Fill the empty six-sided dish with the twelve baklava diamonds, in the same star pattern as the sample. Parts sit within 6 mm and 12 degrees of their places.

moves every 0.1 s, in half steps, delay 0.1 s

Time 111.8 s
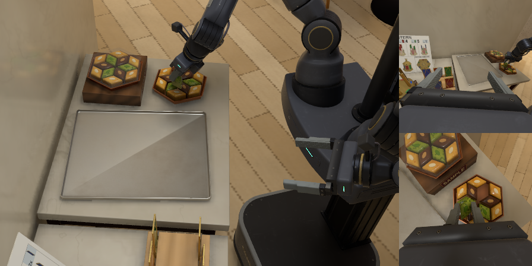C547 R495758551464589527560500580027e548654583 L559701418410529532533498594110e648628441

R499504580500506500500
R500508556500504500500
R502510534500504500500
R501506516
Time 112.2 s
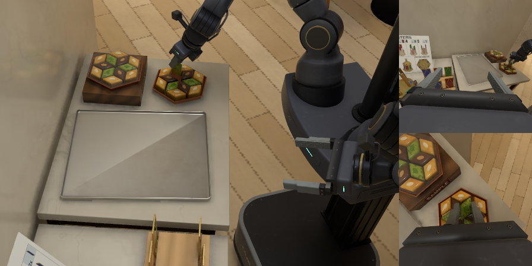C547 R495759566465589529563500578027e554652589 L559701418410529532533498595110e648628441

hold
hold
hold
R502504500
R502510500
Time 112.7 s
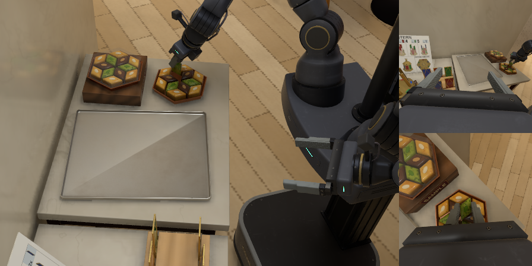C547 R495760567465589529564500577027e554652589 L559701418410529532533498595110e648628441

R502516498
R502520498e485518507
R502520500
R502520502
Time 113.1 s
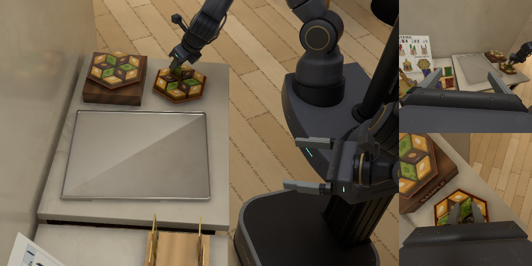C547 R495764567465589529563500577027e552654590 L559701418410529532533498595110e648629441

R502516500
R502512500
R502508500
R502504500500500500510
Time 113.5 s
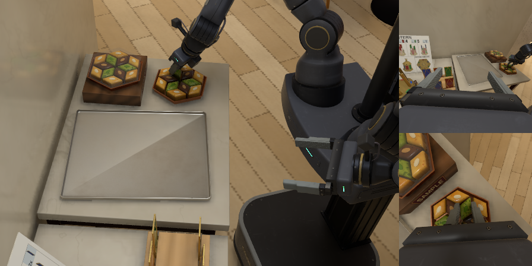C547 R495767567465589529563500577027e550657590 L559701418410529532533498595110e648629441

hold
hold
hold
hold
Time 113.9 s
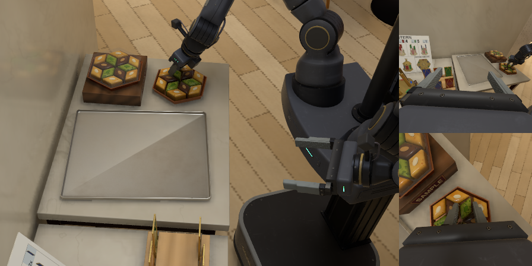C547 R495768567465589529563500577037e549658590 L559701418410529532533498595110e648629441

hold
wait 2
R502484500
R502466500500498502540
R506448496500488502540
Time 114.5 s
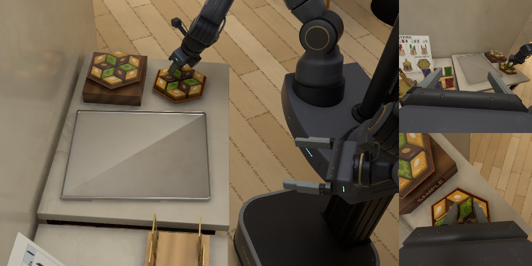C547 R494766567465589529563500577037e550657590 L559701418410529532533498595110e648629441

R513438493502478502540
R525428482504472504540
R540428471502470504540
R557434458502472504537
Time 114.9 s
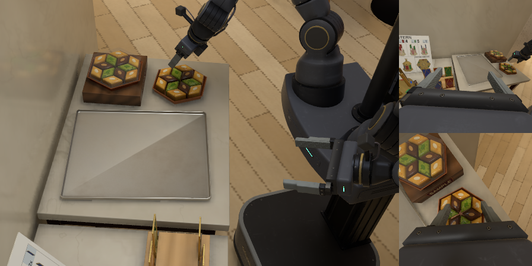C547 R498753564459588524550500586080e560647589 L559701418410529532533498595110e648629441

R565448454502478502500
R563462454502482502500
R555472462500486502500
R540482475500492500500
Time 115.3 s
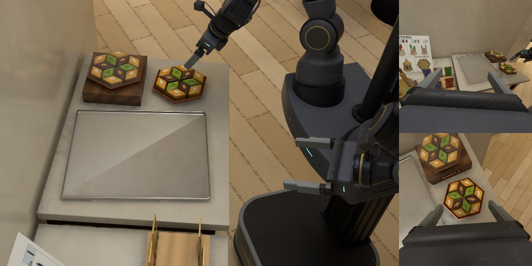C547 R510742555453587518536500593109e576637583 L559701418410529532533498595110e648629441

R527488482500496500500
R513494491500498500500
hold
hold
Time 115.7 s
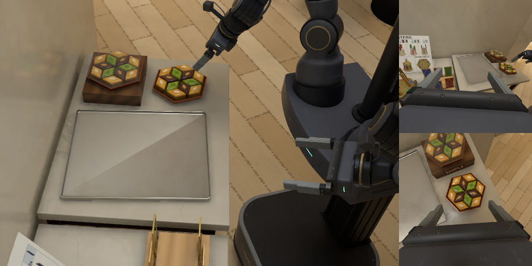C547 R515740552453586517533500594109e582634581 L559701418410529532533498595110e648629441

hold
hold
hold
hold
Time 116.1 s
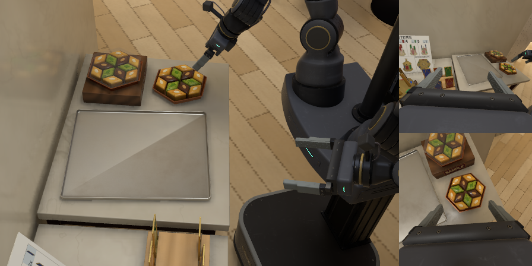C547 R515740552453586517533500594109e582634581 L559701418410529532533498595110e648629441

hold
hold
hold
hold
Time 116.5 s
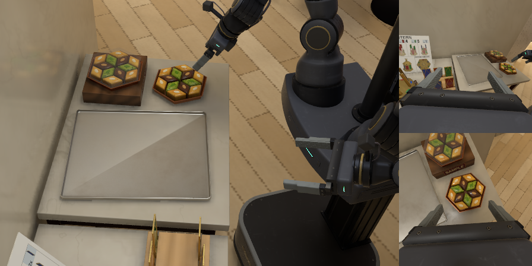C547 R515740552453586517533500594109e582634581 L559701418410529532533498595110e648629441

done
